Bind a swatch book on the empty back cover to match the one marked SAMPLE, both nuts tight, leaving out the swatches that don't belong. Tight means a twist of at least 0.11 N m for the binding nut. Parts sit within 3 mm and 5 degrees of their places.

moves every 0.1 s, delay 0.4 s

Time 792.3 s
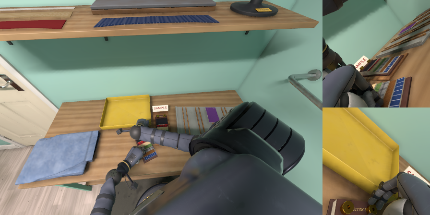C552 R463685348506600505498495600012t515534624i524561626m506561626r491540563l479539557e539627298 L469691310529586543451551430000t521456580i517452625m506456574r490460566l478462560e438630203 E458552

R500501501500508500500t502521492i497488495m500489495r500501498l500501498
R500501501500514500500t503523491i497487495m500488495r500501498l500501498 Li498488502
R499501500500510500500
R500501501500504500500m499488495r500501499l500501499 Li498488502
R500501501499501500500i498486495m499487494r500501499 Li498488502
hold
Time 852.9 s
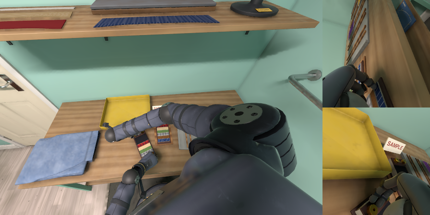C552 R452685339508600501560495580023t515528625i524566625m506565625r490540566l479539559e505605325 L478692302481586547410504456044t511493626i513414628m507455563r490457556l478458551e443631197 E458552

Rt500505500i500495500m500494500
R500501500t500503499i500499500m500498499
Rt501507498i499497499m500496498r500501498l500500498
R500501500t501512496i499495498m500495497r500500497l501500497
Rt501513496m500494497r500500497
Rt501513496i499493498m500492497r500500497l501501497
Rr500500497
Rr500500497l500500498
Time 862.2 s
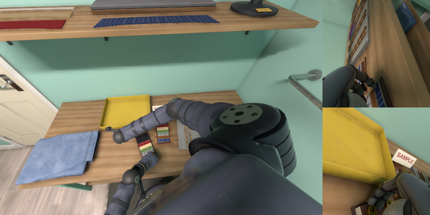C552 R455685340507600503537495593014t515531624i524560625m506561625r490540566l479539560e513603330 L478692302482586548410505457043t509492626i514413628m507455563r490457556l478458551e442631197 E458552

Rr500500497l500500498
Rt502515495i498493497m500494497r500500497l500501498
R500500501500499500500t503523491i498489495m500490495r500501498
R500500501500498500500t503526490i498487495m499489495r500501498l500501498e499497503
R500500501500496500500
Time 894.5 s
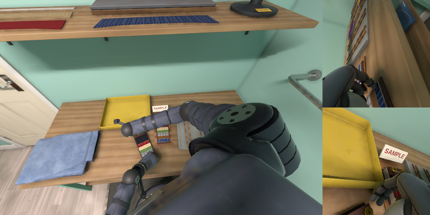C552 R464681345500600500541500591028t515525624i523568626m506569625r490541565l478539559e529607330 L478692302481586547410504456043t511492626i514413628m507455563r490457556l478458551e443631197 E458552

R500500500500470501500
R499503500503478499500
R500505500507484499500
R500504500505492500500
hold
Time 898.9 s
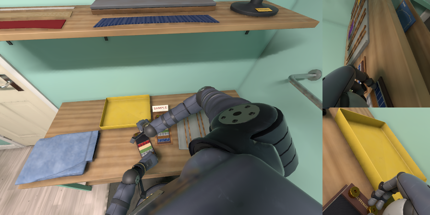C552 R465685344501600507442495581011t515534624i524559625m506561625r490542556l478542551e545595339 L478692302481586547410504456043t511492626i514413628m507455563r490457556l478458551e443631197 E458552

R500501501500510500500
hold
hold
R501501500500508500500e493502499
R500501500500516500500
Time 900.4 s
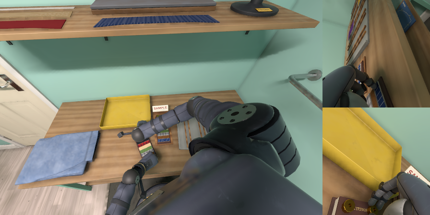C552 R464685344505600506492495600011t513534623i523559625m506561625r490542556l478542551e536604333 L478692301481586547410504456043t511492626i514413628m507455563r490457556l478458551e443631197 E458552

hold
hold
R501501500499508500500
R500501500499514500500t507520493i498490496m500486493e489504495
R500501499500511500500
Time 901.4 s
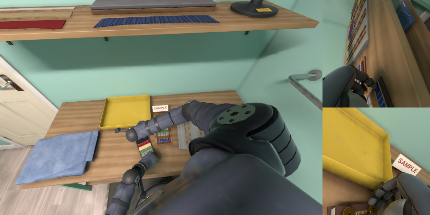C552 R465685344506600504519495598011t513534623i524560625m506561625r490542556l478542551e530607330 L478692301481586547410504456043t511492626i514413628m507455563r490457556l478458551e443631197 E458552

R499501500500511500500
Rt506520492i498487495m499487494
Rt502520492i498489496m499489496l500500499
R498500500499500500500
Ri498489496
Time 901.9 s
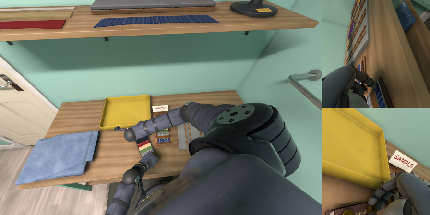C552 R465685344507600504530494595008t515536623i523559625m506559624r490543556l478542551e528609328 L478692302481586547410504456043t511492626i514413628m507455563r490457556l478458551e443631197 E458552

hold
R499501500500501501500
R499501501500508501500
R499501501500514500500
R499501501500511500500
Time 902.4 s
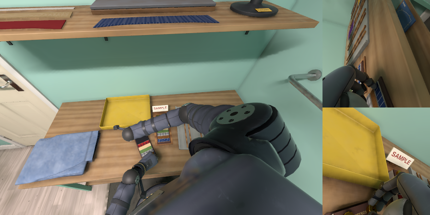C552 R464685344507600503533495594006t514537623i523559625m505558625r490543556l478542551e527609328 L478692302481586547410504456043t511492626i514413628m507455563r490457556l478458551e443631197 E458552

Rt506521491m501488494
hold
hold
R499500500500508500500t508524490i496485494
R498500501500514500500t508524490e488502496
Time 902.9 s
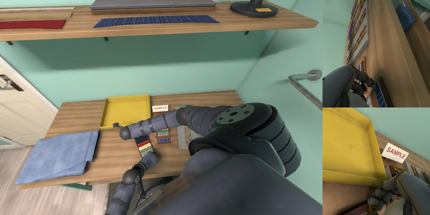C552 R464685344507600502546495589008t512536623i524559625m505559625r490543556l478542551e524610326 L478692302481586547410504456043t511492626i514413628m507455563r490457556l478458551e443631197 E458552

R498500501499511500500t508525490
Rt509525490
R498500500500501500500
hold
Rt508519493i498488496m499490496
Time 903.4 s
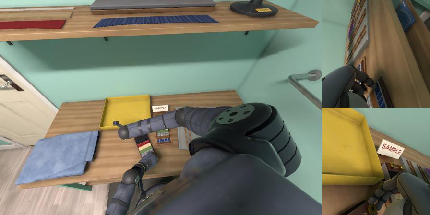C552 R464685344507600502555494583010t512535623i524561625m507559625r490543556l478542551e522611325 L478692302481586547410504456043t511492626i514413628m507455563r490457556l478458551e443631197 E458552

R498500501t503506499i499496499m499497499
Rt500499500i500501500m500501500
Rt500498500i500502500m500502500
Rt500497500i500503500m501503500
Rt500496500i499504500m500503500
Rt502493500i499506499m500507499r500500503l500499503
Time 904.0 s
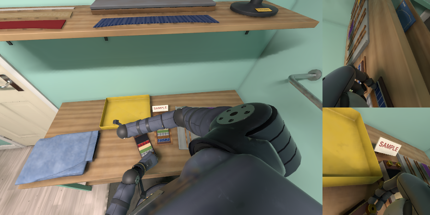C552 R464685344508600501558494581011t511534624i524562626m507560626r490543556l478542551e521611324 L478692302481586547410504456043t511492626i514413628m507455563r490457556l478458551e443631197 E458552

Rt503494501i500504500m499507499r500499504
Ri500502500m499504500r500498507l501498506
Rr500498507l501499505
Rt501499500i500499500m500499500l501499504
Rt501500500l501500503 Lt504491501i502510501
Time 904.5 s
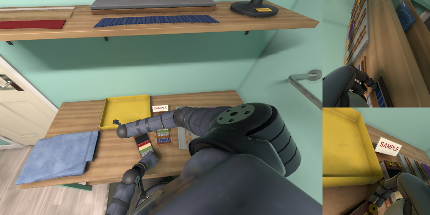C552 R464685344507600501558495581024t512528624i523568625m507567625r490542558l478541552e521611324 L478692302481586547410504456043t511492626i514413628m507455563r490457556l478458551e443631197 E458552

Lt504498501i502503501m500500501r500501501l501500501
Lt504505500i501497500m500500502r500501502l501501502
Lt504506500i501494500m500501504r500502503l501501503
Li501495499m500501504r500501504l501501503
Lt503503500m500501504r500501503l501501503
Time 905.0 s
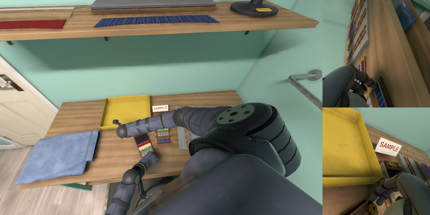C552 R464685344507600501558495581028t514525624i524568626m506569625r490540566l479539559e521611324 L478692302481586547410504456043t511492626i514413628m507455563r490457556l477459551e443631197 E458552

Lt503502500i501498500
Lt503500500i501499500l501500501
hold
Lt503498500i501502500m500499499r500500499l501499499
Lt504497500i502503500
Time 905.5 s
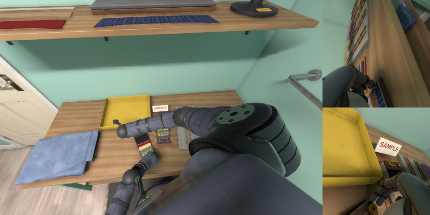C552 R464685344507600501558495581028t515525624i524568626m506569625r490540566l479540560e521611324 L478692302481586547410505456044t512494626i514413628m507457568r490459561l478460555e443631197 E458552

Lt503496500i502504500m500500498r500499499
Lt503494500i502506500l500500499
Lt503493500i502508500m500500499r499499499
Lt504492501i502509501m500500499r499500499
Lt504491501i502510501r500500498l501500499
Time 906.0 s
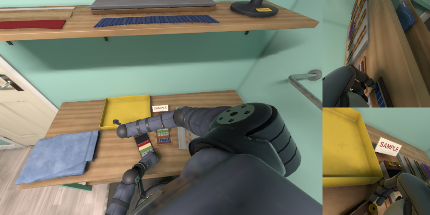C552 R464685344507600501558495581028t515525624i524568626m506569625r490540566l479540560e521611324 L478692302481586547410505456044t512493626i513412628m507456568r490459560l478459555e443631197 E458552

Lt503489501i502512501m500500499
Lt503488500i502513500m500499499
Lt504487500i503514500m500499498r499499499l500499499
Lt504486500i502515500
hold
Li502516500r500500499l501500499
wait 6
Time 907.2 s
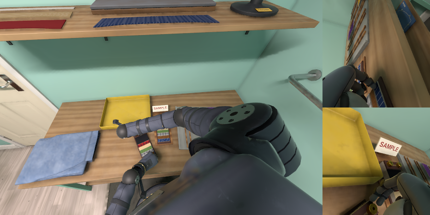C552 R464685344507600501558495581028t515526624i524568626m506569625r490540566l479540560e521611324 L478692302481586547410504456043t511492626i513413627m507455564r490458557l478459552e443631197 E458552

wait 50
Lt505486500
hold
hold
hold
hold
hold
hold
hold
hold
hold
hold
hold
hold
hold
hold
hold
hold
hold
hold
hold
L500500500500500500500
hold
hold
L500502500t503484499i502517499m500500499
Lt503483499i502518499
L500500500t503482499i502519499r500499499
hold
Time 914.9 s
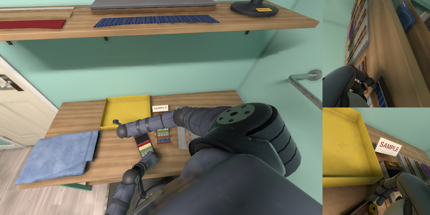C552 R464685344507600501558495581028t515526624i524568626m506569625r490540566l479540560e521611324 L478692301481586547410504456043t512492626i514413627m507455564r490458557l478459552e443631197 E458552

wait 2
R501498500500493500500 Lt503484499i501517499
R501496501500486500500 Lt502494500i500507500m500501503r500501503l501501502
R501496501500484500500 Lt502508500i500494500m500500506r500501505l501502505
R500497501500484500500 Lt503514499i500487499m499501510r500502509l501502507
R500499500500483500500 Lt503514498i500485498r500502507
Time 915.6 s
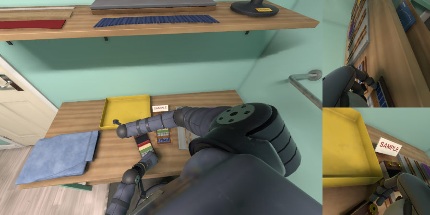C552 R464685344507600501558495581028t515526624i524568626m506569625r490540566l479540560e521611324 L478692302481586547410504456042t513492626i515414627m507455563r490457556l478459551e443631197 E458552

R500500500500483500500 Li500489497l500500503
R500500499500484500500 Lt500503499i500498499
R500499500500484501500e511492509 Li500501500r500500501
R500500500500484501500 Lt500499500
R501500500500484500500
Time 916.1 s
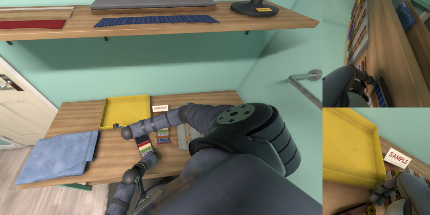C552 R464683344507600503533495594028t515525624i524568626m506569625r490540566l479540560e528608328 L478692301481586547410504456059t515503625i515402626m506457573r490459564l479461558e443631197 E458552

R501500499500483500500
R500500500500484500500
R501500500500490500500
R500500500
hold
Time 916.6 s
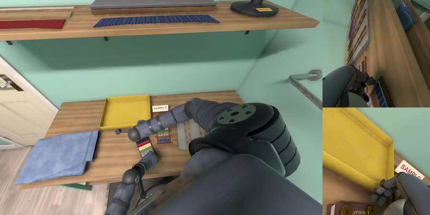C552 R465683344506600505504495600028t515525624i524568626m506569625r490540566l479540560e534605332 L478692301481586547410504456060t515506624i515404627m506457574r490460566l479461559e443631197 E458552

hold
R500502500t500502500i500498500m500497500
R500505500t501504499i500497499m500498499
Rt500503500i500496500m500497500
Rt500504500i500495500m500496500
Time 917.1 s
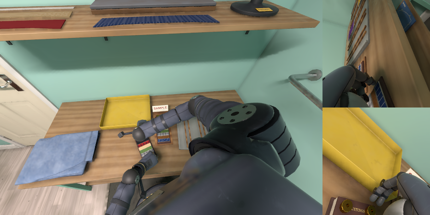C552 R465683344505600506488495599028t515525624i524568626m506569625r490540566l479540560e537603333 L478692301481586547410504456060t515506624i515404627m506457574r490460566l479461559e443631197 E458552

hold
Rt500504500i500495500m500496500
R500500500t500504500i500495500m500496500
Rt500499500i500495500m500495500
Rt500503499i500498499m500499499
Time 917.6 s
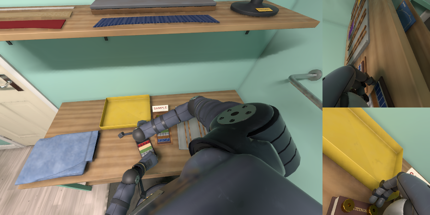C552 R464685344505600506489495599020t515529624i524564626m506565625r490540566l479540560e537604333 L478692301481586547410504456060t515506624i515404627m506457574r490460566l479461559e443631197 E458552

Rt501508497i499497498m500498498r500500498l500500498
Rt501514496i499496498m500496498r500500497
Rr500500497l500500497
Rt501511497i499495498m499494498r500500497
Ri499494498r500500497l501500498
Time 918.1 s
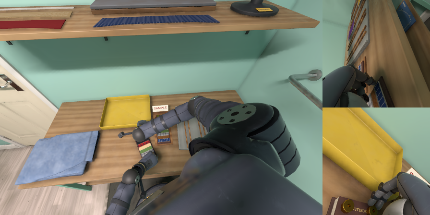C552 R464685344505600506489495599014t515531624i524559625m506561625r490540566l479540559e537603333 L478692301481586547410504456060t515506624i515404627m506457574r490460566l479461559e443631197 E458552

Rr500500497l501501498
Rr500500497l500501498
Rt501514496i498494498m500494497l500500498
R500500500500501500500t502522492i498490496m500490495r500501498l500500498
R500500500500503500500t502523491i498489496m500489495l500501498
R500500500500505500500t502523491r499501498
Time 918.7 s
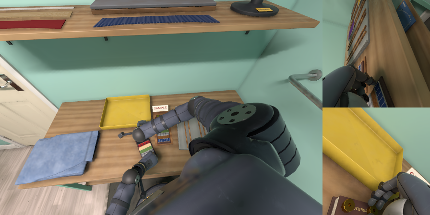C552 R464685344505600506489495599012t515533624i524558625m506561625r490540560l479540555e537604333 L478692301481586547410504456060t515506624i515404627m506457574r490460566l479461559e443631197 E458552

R500500500500507500500t502523491i497489496m500489495r499501499l500501498
R500500500500510500500e492502498
R500500500500512500500r500502499
R500500500500514500500
R500500500500515500500
R500500499500510500500
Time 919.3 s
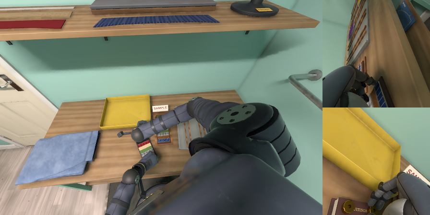C552 R464685344505600505496495600010t515534624i524557625m506561625r490541557l478541552e535605332 L478692301481586547410504456060t515506624i515404627m506457574r490460566l479461559e443631197 E458552

Rt507523491i498491497m499487494
hold
hold
R500500500500508500500t508524491i498490496m500485494
R500500500500515500500
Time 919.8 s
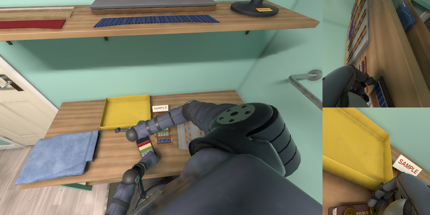C552 R464685344506600504518495598010t511534623i524556624m506562625r490543556l478542551e531607329 L478692301481586547410504456060t515506624i515404627m506457574r490460566l479461559e443631197 E458552

R500500500500512500500t509524490m499485493
hold
hold
Rt497517493i499494498m500487495
R500500499t497510496m500497500
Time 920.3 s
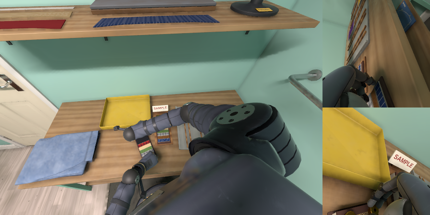C552 R464685344506600503531495595009t513535623i524556624m507563626r490543556l478542551e529608328 L478692301481586547410504456060t515506624i515404627m506457574r490460566l479461559e443631197 E458552

Rt498504499i498493498m500501502
Rt498500501i498494498m500502502r500500501l500500501
Rt498495503i499496499m501503503r500499502l500499502
Rt498494503m501504503r500499504l501499503
R500500499t498495502m500502502r500499504l501499503 L500500499
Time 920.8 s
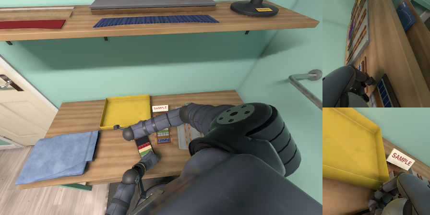C552 R464685344506600503532495594000t518549619i524555625m505551621r490543556l478542551e528609327 L478692301481586547410504456060t515506624i515404627m506457574r490460566l479461559e443631197 E458552

R500497499t498497501i499494498r500499503l501499503 L499500498499500500500
R500494499t498495502i499496499m500501500 L499497499498501501500t500490501i500502499
R500492499t498489503i500503500m501506501r500500502l500500502 L499492501498502503500t500486501i500505499
R501493499500496500500t498483503i500511500m501512501r500500502l500499503 L499489504499502503500
R502496497500488500500t499483501i500514500m500513501r500500502e508493508 L500492505t500504500i500502498
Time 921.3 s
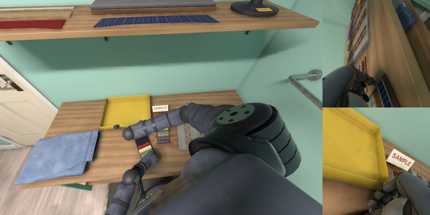C552 R464685344506600503532495594000t518547621i524556625m506554624r490542560l479540554e528609327 L478692301481586547410504456060t515506624i515404627m506457574r490460566l479461559e443631197 E458552

R503499494500483500500r500500502l500499502 L500496503i500506499
R503500492500481500500t500495500r500500502l500500502 L500498502t500500499i500499500
R503502493500482500500 Lt500486500i500506501m500500499r500500498l500500499
R502503496500483500500r500499501 Lt500496500i500503500m500500501r499500500l500500501
R501502498500487500500r500499501 Lt500497499i500502499
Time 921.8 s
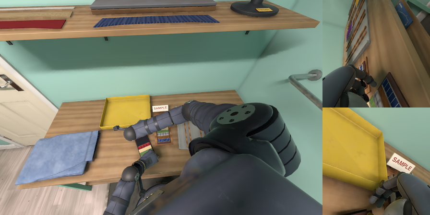C552 R465682343506600504521495598023t515528624i524566625m506566625r490541563l479539558e530607329 L478688302479587545409500458049t515498625i515410626m506457574r490460566l479461559e443631198 E458552

R500501499 Lt500499499i500500499r500500501l500500501
R500500500500498500500 Li500503500
Li500502500
Lt500489500i501512499m501500498r500500498l501500498
L500501499t500496500i500504500m500500499r500500499l501500499
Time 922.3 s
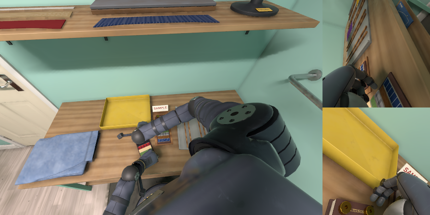C552 R466682341505600506493495600028t515525624i524568625m506568625r490540566l478539560e537604332 L478688303479587545409500458041t516493624i515415625m506457575r489460566l478461560e443631198 E458552

L499503500t500486499i500512499m500500498r500500498l501500498
L499505500t499503500i499495500m500500501r500500501l500500501
L499506501
L500506500
L500505500
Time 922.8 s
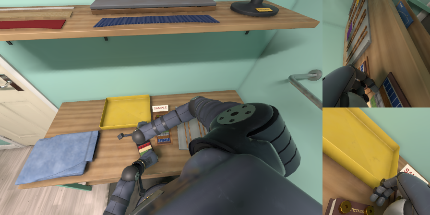C552 R466682341505600506492495600028t515525624i524568625m506568625r490540566l478539560e537604333 L478688302479587545409500458029t516484624i516424625m506457573r490460565l479461559e443631198 E458552

L499505499t501502500
L499506499
Lt503502501
L498505500
Lt504502501
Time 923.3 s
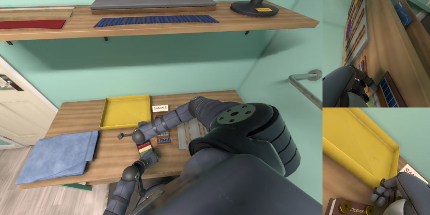C552 R466682341505600506492495600028t515525624i524568625m506568625r490540566l478539560e537604333 L478691303479586546409500458034t513487624i515419625m506457574r490460566l479461560e443631199 E458552

Lt505502501
hold
R499502501t500501500 Lt506502501
R499505500t500506499i500498500m500497499r500500499l500500499
R499506500t500501500i500501500m500499500r499500500l501500500 Lt507502500
R500505500t500504499i500498499m500498499r500500499l501500499
R500503501t500499501i500498501m500499501r500500501l501500500 Lt507502500
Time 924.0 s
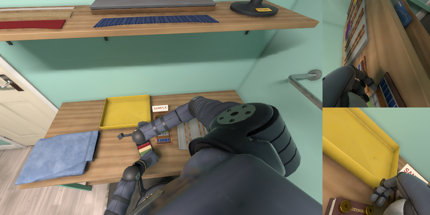C552 R466682341505600506492495600028t515525624i524568625m506568625r490540566l478539560e537604333 L478691303478586546409500458034t513487624i515419625m506457574r490460566l479461560e443631200 E458552

Rt500502500i500499500m500499500 L498506499
Rt500506499i499497500m500497500r500501498l500501498 Lt507502501
Rt500501500i500499500m500499500r500501500l499500500
Rt500504499i500497499m500498499r500500499l500500499 Lt508502501
Rt500497501i500496501m500496501r500499502l500500502 L497506499499501499500
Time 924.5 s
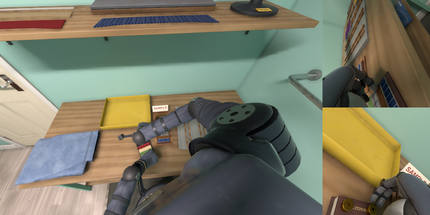C552 R466685341505600506492495600022t515529624i524567625m506566625r490540565l479539559e537605332 L478691303478586546409500458035t514488624i515419625m506457574r490460566l479461560e443631200 E458552

hold
Ri500496501m500496501r500500501
R499501500t500501500i500498499m500499499 L498507498
Rt500506498i500496498m500497498r500500499l500500499 Lt507501500
Rt501511497i499494498m500495498r500500497l501500497
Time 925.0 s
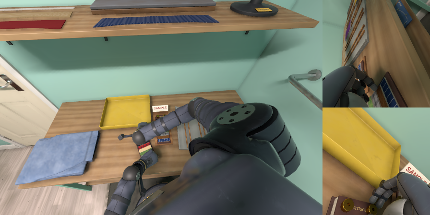C552 R466685341505600506492495600016t515532624i523563625m506563625r490540565l479539559e537605332 L478690303478586546409500458035t514488625i515419625m506457574r490460566l479461560e443631200 E458552

Rt501512497i499493498m500494498
Rt501510497r500500497l501500497
Rm500494497r500500497l501500498
Rr500500497l500500498
Rr500500497l500500498
Rr500500497l500500498
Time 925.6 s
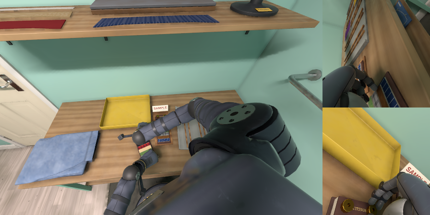C552 R466685341505600506492495600013t516533624i524560625m506560625r490540564l479539558e537605332 L478690303478586546409499458035t515488624i515419625m506457574r490460566l479461560e443631200 E458552

hold
Rt501512496i498492497m500493497r500501498l500501498
R499500500500501500500t501520493i498488496m499489495
R499501500500502500500t502522492i498487495
R499501500500505500500m499488495r499501499l500501499
R500500500500507500500e494501499
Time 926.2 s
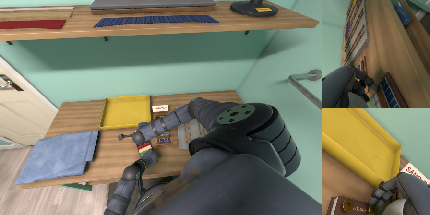C552 R466685341505600506492495600012t516533623i524560625m506560625r491540559l479540553e536605332 L478690303478586546409499458035t515488624i515419625m506457574r490460566l479461560e443631200 E458552

R500500500500510500500l500501499 Lt508500500
R500501501500513500500m500487494r500501499
R500501500499515500500
R500500500500515500500
R500501500500510499500
